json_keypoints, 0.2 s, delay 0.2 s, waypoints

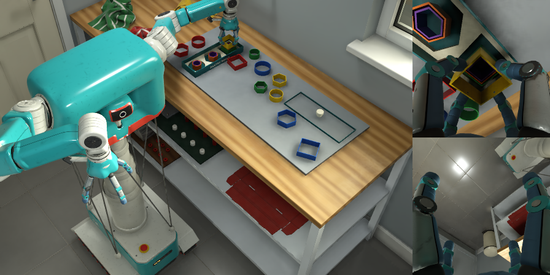R 431 -241 387, 0 0 -100, 0 100 0, 126, tips 0 -73 123, 72 0 123, 0 72 123, -72 0 123. L -99 738 80, -1 0 -100, -100 5 1, 53, tips 0 33 123, 34 0 123, 0 -34 123, -33 0 123. Base. Camera 1206 -560 1459, -50 44 -75, 67 74 -2
{"right": {"points": [430.3, -241.2, 507.4, 430.7, -314.0, 387.3, 430.7, -167.9, 387.6], "thumb": [0.0, -72.6, 123.2], "index": [72.4, 0.0, 123.3], "middle": [0.0, 72.4, 123.3], "ring": [-72.4, 0.0, 123.3]}, "left": {"points": [-97.7, 738.2, 199.6, -135.4, 740.2, 79.9, -62.1, 736.6, 79.3], "thumb": [0.0, 32.9, 122.8], "index": [33.9, 0.0, 122.8], "middle": [0.0, -33.9, 122.7], "ring": [-32.9, 0.0, 123.0]}, "base": [0.0, 0.0, 0.000]}

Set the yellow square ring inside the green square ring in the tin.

{"right": {"points": [431.0, -241.1, 507.3, 430.9, -314.1, 387.3, 431.0, -168.0, 387.3], "thumb": [0.0, -72.5, 123.2]}, "left": {"points": [-98.7, 738.7, 199.8, -128.3, 740.4, 79.9, -70.0, 736.7, 79.7], "thumb": [0.0, 24.9, 121.0], "index": [23.8, 0.0, 120.8], "middle": [0.0, -24.9, 120.7], "ring": [-22.9, 0.0, 121.0]}, "base": [0.4, 0.0, 0.000]}
